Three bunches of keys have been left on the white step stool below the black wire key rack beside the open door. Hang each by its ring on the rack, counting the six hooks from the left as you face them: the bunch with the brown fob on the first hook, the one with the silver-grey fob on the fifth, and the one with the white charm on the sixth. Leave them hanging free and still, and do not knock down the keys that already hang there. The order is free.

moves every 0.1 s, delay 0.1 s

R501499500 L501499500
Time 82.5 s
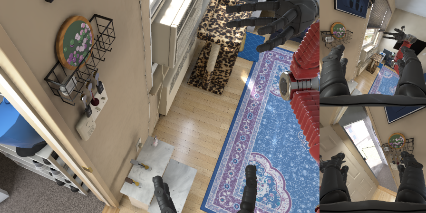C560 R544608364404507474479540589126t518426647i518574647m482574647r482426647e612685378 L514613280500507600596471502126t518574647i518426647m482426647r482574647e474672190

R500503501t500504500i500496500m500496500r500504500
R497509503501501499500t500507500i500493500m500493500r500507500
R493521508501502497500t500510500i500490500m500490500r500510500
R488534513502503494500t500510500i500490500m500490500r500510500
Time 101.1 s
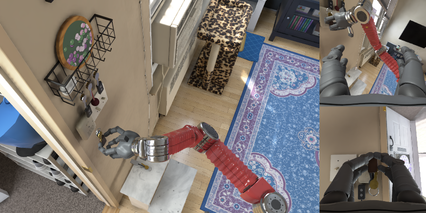C560 R450730347423555532462500408000t518495646i518508646m482520646r482480646e542756362 L514719280500507600596471502126t518574647i518426647m482426647r482574647e464769186

R502486499e501490498 L502487499e502489497
R503479499e501484497 L503481499e504483496
R503475499500500501500e502480496 L503477499500500501500e504480496
R502471499e501476495 L502472500e504476497
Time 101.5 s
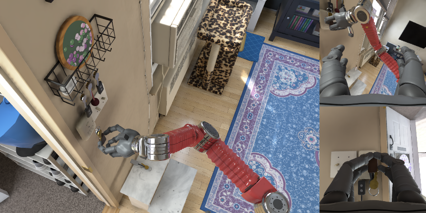C560 R450724347422554532462500408000t518495646i518508646m482520646r482480646e542749361 L515714280500507600596471502126t518574647i518426647m482426647r482574647e465762185

R501473499e501476495 L501473500e504476497
R501477499e502478496 L501477499e504480496
R501477500e502478497 L501476499e504480496
R501476500e502478497 L501476500e504479496
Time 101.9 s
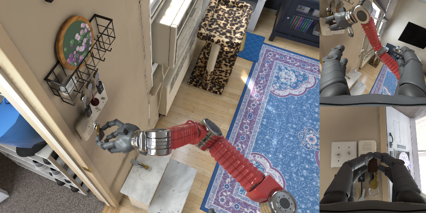C560 R450713347422554532462500408000t518495646i518508646m482520646r482480646e543740359 L515703280500507600596472502126t518574647i518426647m482426647r482574647e467752183

R501475500e502476497 L501476500e504478496
R501477499e502478497 L501477499e503480496
R500477499e502479497 L500477499e503481497
R500477500e501479497 L500478500e503481497
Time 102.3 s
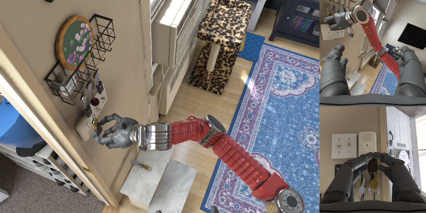C560 R450704347422554532462500408000t518495646i518508646m482520646r482480646e544730358 L515693280500507600596472502126t518574647i518426647m482426647r482574647e469743182

R501477500e502479498 L501478500e503481497
R501478499e502479498 L501478500e503480497
R501478499e501479498 L501478500e503480497
R501480500e502479498 L500479500e503481497
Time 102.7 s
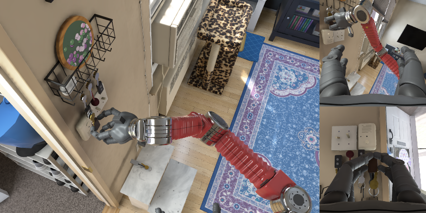C560 R450696347422554532462500408000t518495646i518508646m482520646r482480646e544723357 L515685280500507600596472502126t518574647i518426647m482426647r482574647e470736181

R501485500e502484500 L500484499500500499500e502486496
R501491501e501491500 L501490499e502492497
R500497500500500499500 L501496500
hold
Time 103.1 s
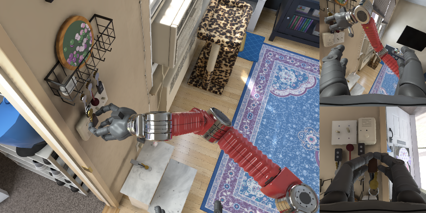C560 R450690347422554532462500408000t518495646i518508646m482520646r482480646e545716357 L514679280500507600596471502126t518574647i518426647m482426647r482574647e471730180

hold
hold
hold
hold
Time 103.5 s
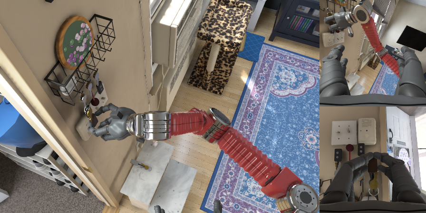C560 R450690347423555532462500408000t518495646i518508646m482520646r482480646e545716357 L514679280500507600596471502126t518574647i518426647m482426647r482574647e471730180

hold
hold
hold
Ri500497499
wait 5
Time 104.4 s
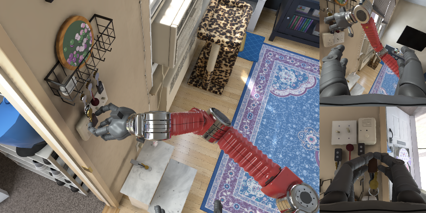C560 R450690347423555532462500408000t518495646i518508646m482520646r482480646e545716357 L514679280500507600596471502126t518574647i518426647m482426647r482574647e471730180

hold
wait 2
R500496500499500498500
R499495501498500494500
R496493501496500490500
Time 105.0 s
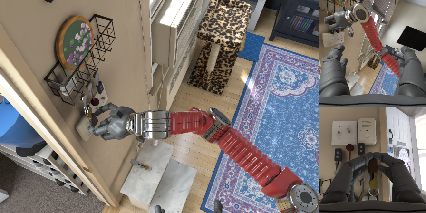C560 R449689347425558531461500408000t518495646i518508646m482520646r482480646e544714355 L514679280500507600596471502126t518574647i518426647m482426647r482574647e471730180

R493493501495499487500 L501499499
R491494503496500489500
R491497504497500492500
R491500504
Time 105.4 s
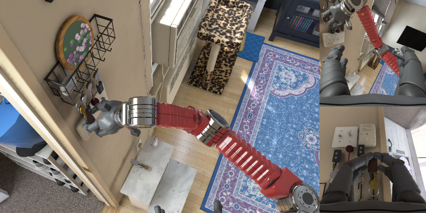C560 R446688349435571527462500408000t518495646i518508646m482520646r482480646e539705348 L514679280500507600596471502126t518574647i518426647m482426647r482574647e471730180

R492501503
R493504503501500501500
R494506502501500503500
R494508502502500506500
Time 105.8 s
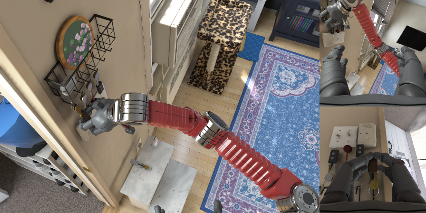C560 R442691350435571527462500407000t518495646i518508646m482520646r482480646e538705347 L514679280500507600596471502126t518574647i518426647m482426647r482574647e471730180

R494509503503500509500
R494509503504500510500
R494507502504500510500
R495504502504500509500
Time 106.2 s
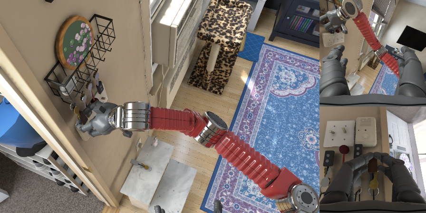C560 R439695351426560530462500407000t518495646i518508646m482520646r482480646e540714352 L514679280500507600596471502126t518574647i518426647m482426647r482574647e471730180

R496503502503500508500
R498501501
R500499500i500497498
hold
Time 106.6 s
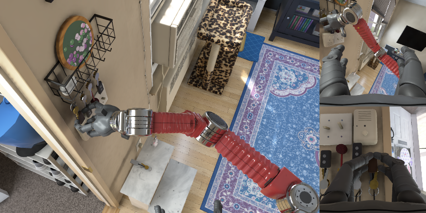C560 R437696352422554532462500408000t518495646i518508646m482520646r482480646e541717353 L514679280500507600596471502126t518574647i518426647m482426647r482574647e471730180

hold
hold
hold
hold
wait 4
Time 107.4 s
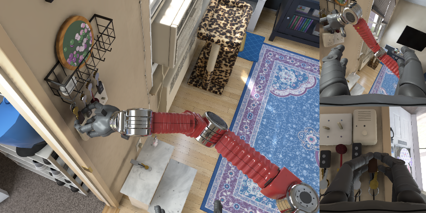C560 R437696352422554532462500407000t518495646i518509646m482520646r482480646e541717353 L514679280500507600596471502126t518574647i518426647m482426647r482574647e471730180

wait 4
Rr500505499
Rt500497500i500501500m500497499r500503499
Rt500487501i500510501m500501500r500499500
Rt500481501i500516501m500504500r500496500
Rt500483500i500515501m500504500r500496500
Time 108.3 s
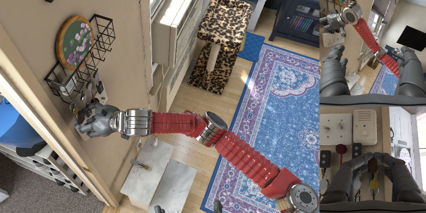C560 R437696352422554532462500407009t518488647i518513646m482521647r482479647e541717353 L514679280500507600596471502126t518574647i518426647m482426647r482574647e471730180

hold
Rt500497500i500503500
hold
hold
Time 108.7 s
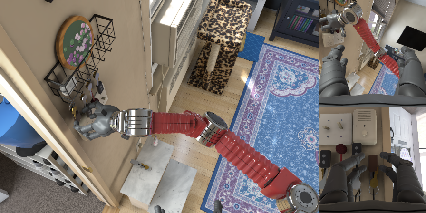C560 R437696352422554532462500407034t518475646i518525647m482524647r482475647e541717353 L514679280500507600596471502126t518574647i518426647m482426647r482574647e471730180

hold
hold
hold
hold
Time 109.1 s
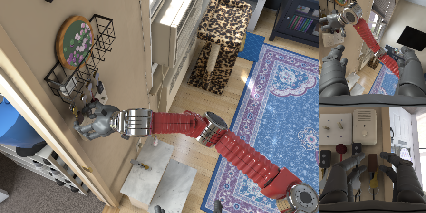C560 R437696352422554532462500407033t518475647i518524647m482525647r482475647e541717353 L514679280500507600596471502126t518574647i518426647m482426647r482574647e471730180

hold
hold
hold
hold
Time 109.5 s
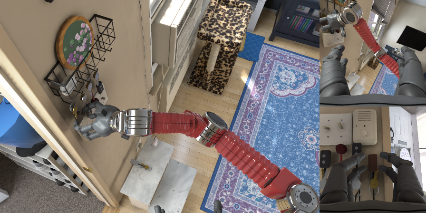C560 R437696352422554532462500407033t518475647i518524647m482525647r482475647e541717353 L514679280500507600596471502126t518574647i518426647m482426647r482574647e471730180

hold
R504498499t500498500i500502500m500502500r500498500
R508499497t500494500i500506500m500506500r500494500
R516500494t500493500i500507500m500507500r500493500
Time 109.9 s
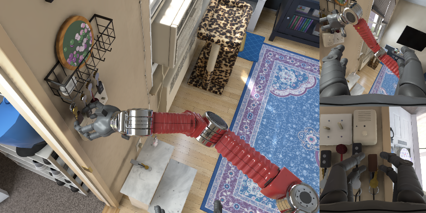C560 R438696352422554532462500407037t518473647i518526647m482526647r482473647e542718354 L514679280500507600596471502126t518574647i518426647m482426647r482574647e471730180

R524503491
R532511492
R536520495
R535532504500500499500
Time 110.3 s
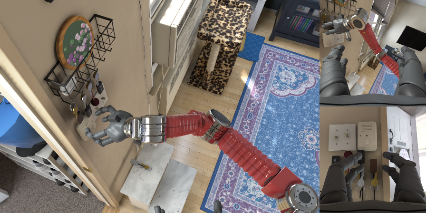C560 R448699349422554532462500407047t518468647i518531647m482532647r482468647e546722358 L514679280500507600596471502126t518574647i518426647m482426647r482574647e471730180

R533543510499500498500
R532550515499500497500
R531552517499500497500
R531553518499500497500
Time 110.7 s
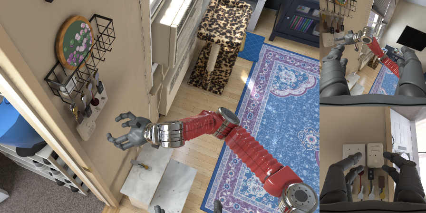C560 R463721354424556532462500408048t518468647i518532647m482532647r482468647e563738370 L514679280500507600596471502126t518574647i518426647m482426647r482574647e471730180

R531553518499500497500
R529551518499500497500
R528553519
R526553520499500498500e550514511
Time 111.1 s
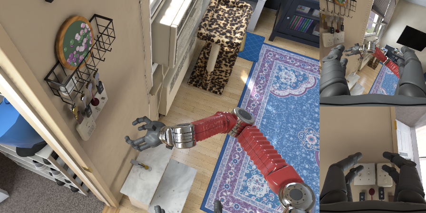C560 R476744362426559531462500408048t518468647i518532647m482532647r482468647e583749376 L514679280500507600596471502126t518574647i518426647m482426647r482574647e471730180

R525555521499500497500e551508510
R523553522498500497500
R522553522
R522554522499500498500
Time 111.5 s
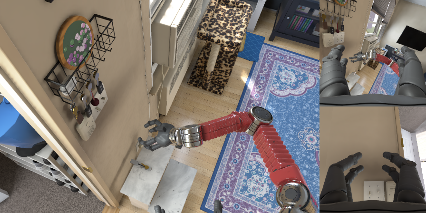C560 R486768371428562530462500408048t518468647i518532647m482532647r482468647e604752378 L514679280500507600596471502126t518574647i518426647m482426647r482574647e470730180

R522555522499500497500
R522556523499500497500
R522555522499500497500e526496499
R522555522e521495499
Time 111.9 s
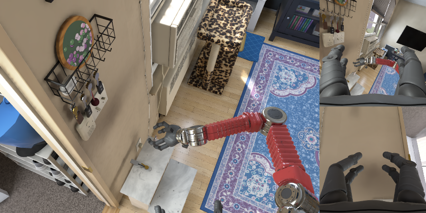C560 R495792380430566529462500408048t518468647i518532647m482532647r482468647e617752378 L514679280500507600596471502126t518574647i518426647m482426647r482574647e471730180

R521553523499500498500
R519555524499500497500
R517554525499500497500
R515555525
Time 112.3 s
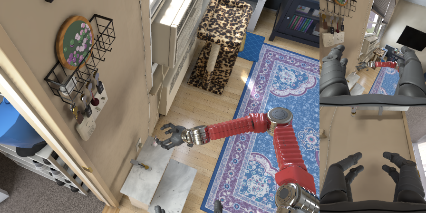C560 R503816390432569527462500407048t518468647i518532647m482532647r482468647e622753377 L514679280500507600596471502126t518574647i518426647m482426647r482574647e470730180

R513555526499501498500
R513556526499501497500e492519494
R512554526e490518494
R512550524500500498500e487518494
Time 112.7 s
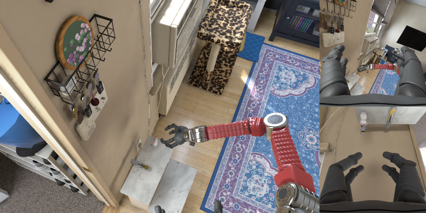C560 R509840402435571527462500408048t518468647i518532647m482532647r482468647e620761374 L514679280500507600596471502126t518574647i518426647m482426647r482574647e471730180

R511546521499500498500
R508533516500500498500
R505519510
R503509505
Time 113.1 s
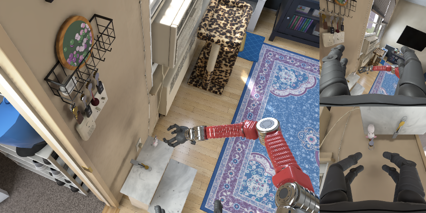C560 R512855409436572526462500408048t518468647i518532647m482532647r482468647e615766372 L514679280500507600596471502126t518574647i518426647m482426647r482574647e471730180

hold
hold
hold
R501500500 L501500500
R501505500e504515495 L501505500e499506500
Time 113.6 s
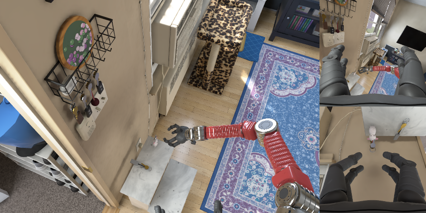C560 R512856409436572527462500408048t518468647i518532647m482532647r482468647e614767372 L514679280500507600596471502126t518574647i518426647m482426647r482574647e471730180

R501513499e507530491 L500512500e498513500
R501520499e508539489 L500519500e498520500
R500523500500500500500e505542488 L500524500e498524501
R500526500e503541488 L500526500e498526501
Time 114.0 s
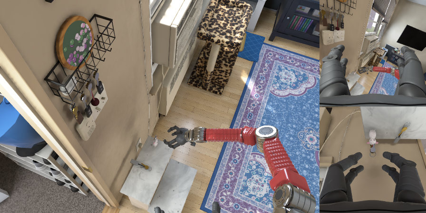C560 R513865409437573526462500408048t518468647i518532647m482532647r482468647e617781368 L514687280500507600596471502126t518574647i518426647m482426647r482574647e470738180

R501524500500500500500e502538489 L500524500e497525501
R501521500e502533491 L501521500e497522502
R501519499e502530493 L501518499e497520502
R500517500e502529494 L501517499e497519502
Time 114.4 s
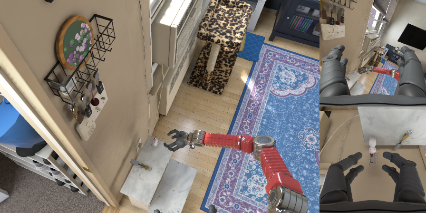C560 R513874409437573526462500408048t518468647i518532647m482532647r482468647e618793364 L514696280500507600596471502126t518574647i518426647m482426647r482574647e469746181

R500519499e501531493 L501519500e497520503
R500518500e501530493 L501519500e497519503
R500519500e501530492 L501519500e496519502
R500518500e500530492 L501518499e496519502
